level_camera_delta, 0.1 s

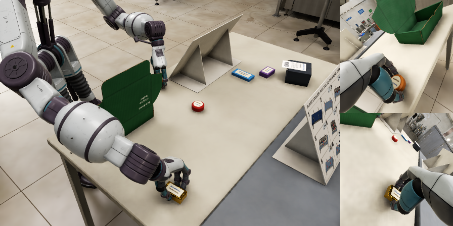R 9 792 570, 17 98 -13, 59 1 81, 37, tips 22 31 152, 30 88 154, 6 89 154. L -59 796 1238, 1 100 0, -31 0 95, 53, tips 21 -18 154, 30 -93 155, 6 -90 155. Base. Camera 1618, 0 63 77, 100 0 0

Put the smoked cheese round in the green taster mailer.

R500499500500500500485t502518496i500487497m500494499 L500499500500500500483t502482497i500511497m500503498 B500500500
